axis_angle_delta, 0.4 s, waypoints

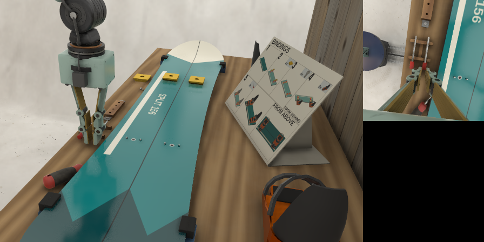R 20 -742 0, 1 0 -100, 1 -100 0, 12. Base. Camera -760 -1088 483, 88 11 -46, 15 -99 7

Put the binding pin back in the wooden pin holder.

position: 0.0 0.0 0.0; gripper: 2.7
base: 0.0 0.0 0.0
